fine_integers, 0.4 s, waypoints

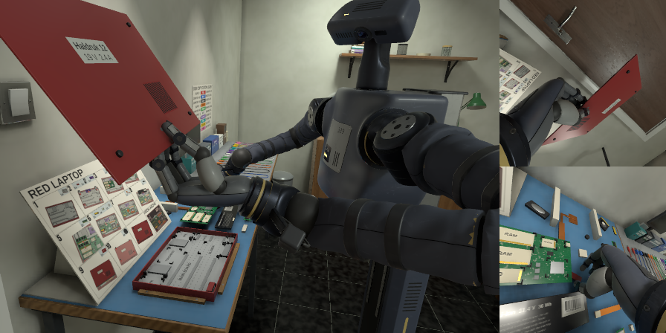R 413 -406 32, 0 0 -100, 74 -67 0, 13, tips 15 27 124, 15 66 125, 7 44 74, -10 40 66, -21 39 60. L 482 321 443, 49 -14 86, -86 3 50, 0, tips 15 -41 124, 22 -53 125, 3 -50 125, -12 -48 118, -28 -53 108. Base. Camera 416 723 522, -11 -95 -29, -99 10 4
41312,-40638,3164,-28713,-12700,-19,1293,1474,2717,12427,1529,6611,12523,656,4410,7417,-1003,4043,6602,-2129,3937,5966,48184,32094,44284,5041,3079,14673,0,1524,-4092,12363,2159,-5292,12458,343,-5048,12494,-1201,-4849,11767,-2752,-5324,10820,0,0,0

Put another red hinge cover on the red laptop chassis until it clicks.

41385,-40631,1450,-28796,-12737,-38,1278,1485,2707,12427,1520,6588,12527,652,4400,7416,-1009,4051,6589,-2106,3940,5971,48176,32086,44327,5023,3065,14676,0,1631,-7989,9967,1876,-3254,11359,550,-3545,11592,-1151,-4639,11657,-2748,-5328,10819,0,-1,3
